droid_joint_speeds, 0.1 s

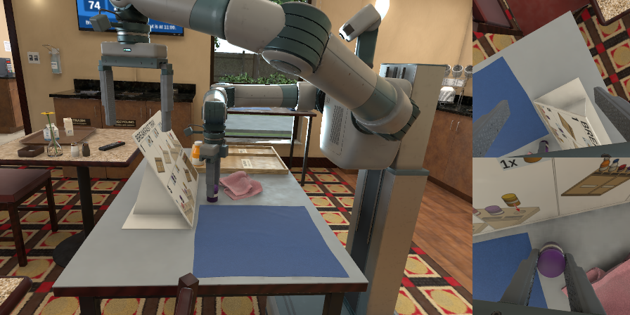R joints 88 8 -93 97 -92 87 -70, 541 72 40, 0 0 -100, -36 -93 0, 37. L joints 117 34 -103 62 109 -102 97, 717 325 312, 0 0 -100, 94 -35 0, 128. Torso joints 617. Base. Camera 565 1004 448, -10 -95 -30, -99 9 5

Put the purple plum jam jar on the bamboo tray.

[0.18, 0.17, 0.14, 0.13, 0.20, 0.14, -0.04, 0.74, 0.00, 0.00, 0.00, 0.00, 0.00, 0.00, 0.00, 0.00, 0.000, 0.000, 0.000, 0.00]
